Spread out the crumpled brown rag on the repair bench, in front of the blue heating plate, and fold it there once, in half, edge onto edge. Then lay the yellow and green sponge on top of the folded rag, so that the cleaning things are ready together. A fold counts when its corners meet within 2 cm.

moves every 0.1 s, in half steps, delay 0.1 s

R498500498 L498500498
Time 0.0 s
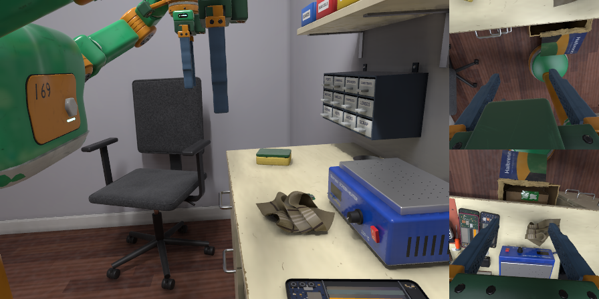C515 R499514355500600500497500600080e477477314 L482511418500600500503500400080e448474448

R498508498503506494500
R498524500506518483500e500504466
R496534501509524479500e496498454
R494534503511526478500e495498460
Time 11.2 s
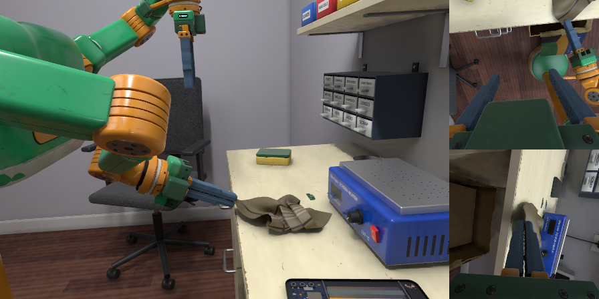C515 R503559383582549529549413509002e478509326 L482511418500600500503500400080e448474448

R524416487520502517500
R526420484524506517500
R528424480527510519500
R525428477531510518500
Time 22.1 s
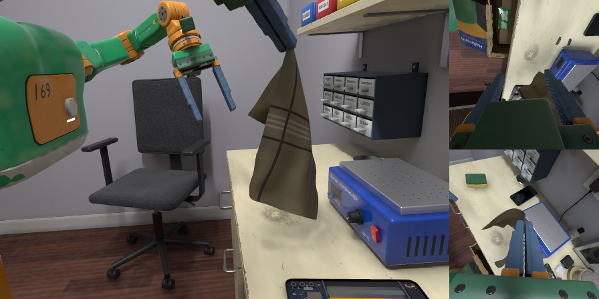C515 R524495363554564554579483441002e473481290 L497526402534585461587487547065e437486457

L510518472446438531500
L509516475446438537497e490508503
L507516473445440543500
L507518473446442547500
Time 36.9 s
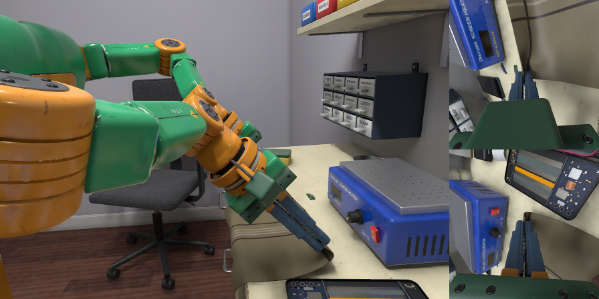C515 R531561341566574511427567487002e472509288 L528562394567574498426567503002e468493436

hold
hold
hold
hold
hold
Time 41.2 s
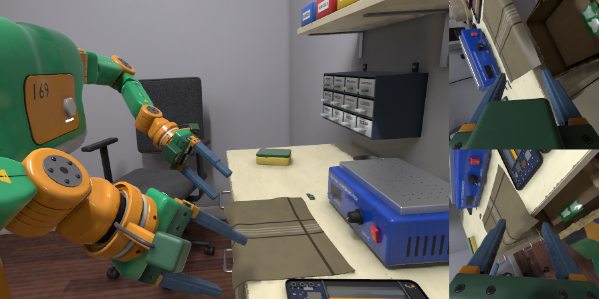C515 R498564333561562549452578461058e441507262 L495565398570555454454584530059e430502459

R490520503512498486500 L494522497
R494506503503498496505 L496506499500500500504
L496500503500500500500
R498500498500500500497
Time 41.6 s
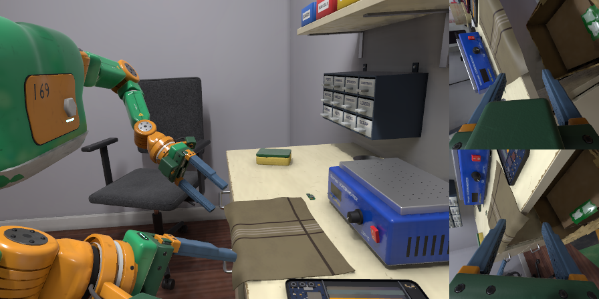C515 R496568334566553554459585466063e440510262 L494569397571553453456585529063e431504458

R498500498 L500500500500500500497
hold
hold
hold
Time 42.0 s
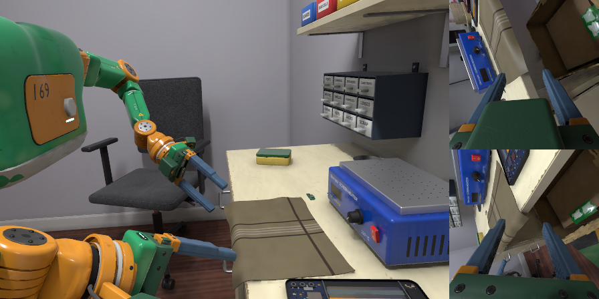C515 R496568334566553554459585466060e439510262 L494569397571553453456585529060e431504458

hold
hold
R500500500
L500500500
R500500500
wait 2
R506510511503500496500 L505510489497500494500
R515520524507500491500 L511518478495502491500
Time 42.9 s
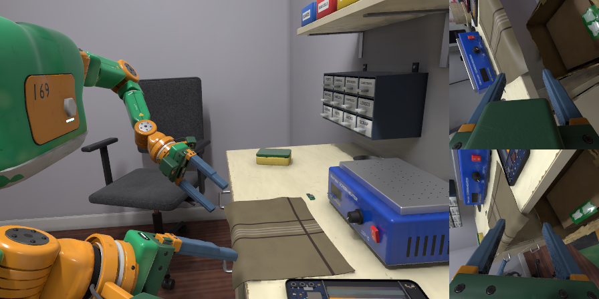C515 R497568334566553554459585467060e440511263 L495569397571552453456585529060e433505458

R522514529507500491500 L521514473493502491500
R523502525507500493493 L525502475495500493493
R518496518505500495500 L520496483495500495500
R509494509501500496486 L511492494497500496485
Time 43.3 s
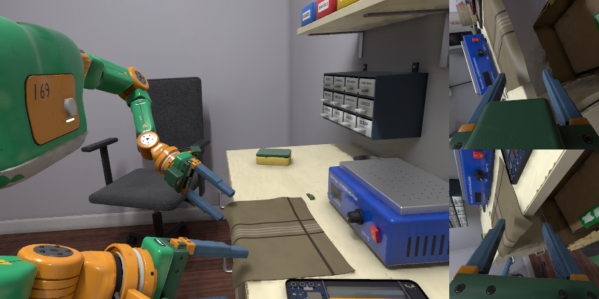C515 R502571340569546557464589472053e444517266 L500571392574545450462589525053e439510455

R498492500 L498492500
R491492495500500500485 L491492505500500498485
R491496495 L491494505
R494498497 L494498503
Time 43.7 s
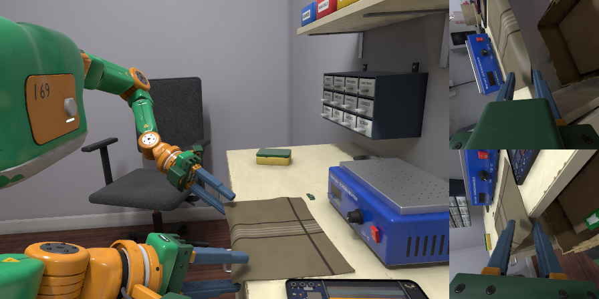C515 R502569340569545557465589472024e443517266 L500570392574544450464590524024e438509456

hold
L498500500
R500500500500500500476 L498500500500500500476
hold
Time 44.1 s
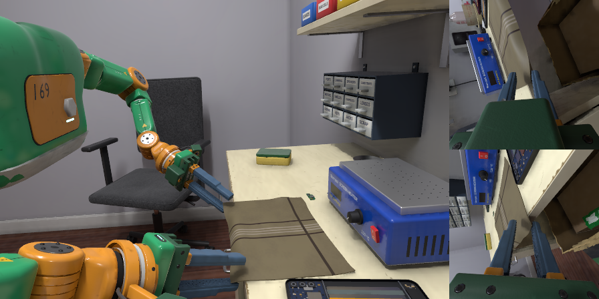C515 R501569340569545557465589472014e443516266 L499570392574544449464590524014e437509456

hold
R496506497500500500500
hold
R498504498
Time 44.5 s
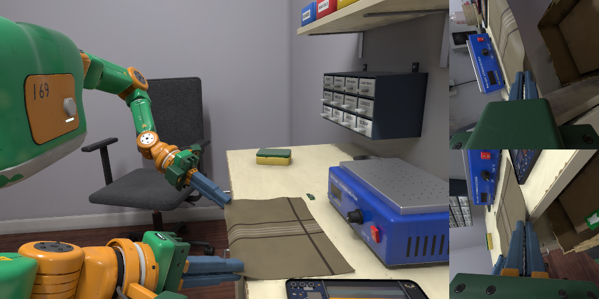C515 R502569340570543557466590473002e443517266 L499570392574544449464590524002e437509456

hold
hold
hold
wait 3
R506484497493500509500 L506476501505498507500
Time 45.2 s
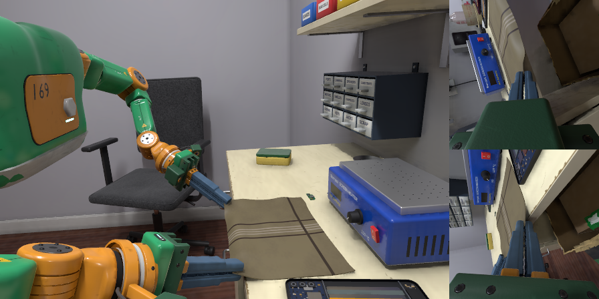C515 R502568340570543557466590472002e443517266 L499570392574544449464590524002e437509456

R514462496488500518500 L514454502512498517500
R522452499484498520500 L520448497513500519500
R527454503484500518500 L526450497513500519500
R535460504484500518500 L536458499513500521500
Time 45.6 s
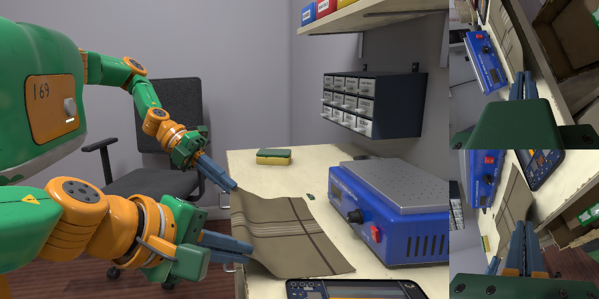C515 R506559340562559551454581463002e450507265 L504559393568558455452581532002e439500457

R545468502486500518500 L545468502513500521500
R553484501488500516500 L551484503510498517500e549468477
R559504500490500513500 L557500503510498513500e553488471
R561518500493500509500 L557516503508498511500e549500471
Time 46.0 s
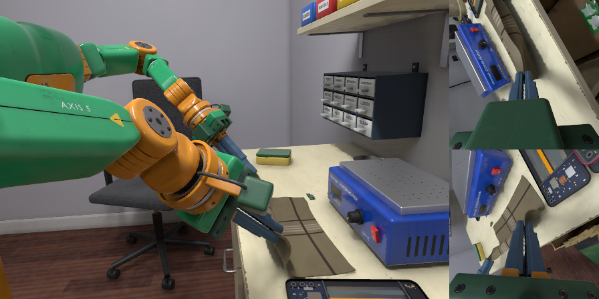C515 R518556340554571546445570455002e461499271 L516556393559570460441571539002e450492452

R557526501493502507500e543488539 L555526503505498509500
R542530500495502505500 L542530500505498505500
R528530500 L529530502
R514520500 L514520502
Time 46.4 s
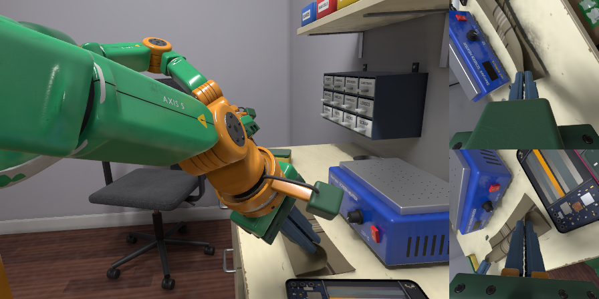C515 R529562341551575543443566452002e468498279 L526562393555575463438567541002e459492446

hold
hold
R498502498500500502500
hold
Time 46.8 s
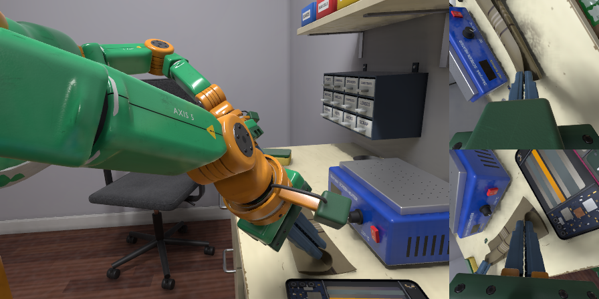C515 R529563341551575543442567452002e468498279 L527563393556574463438567541002e460493445

R498502500
hold
hold
hold
hold
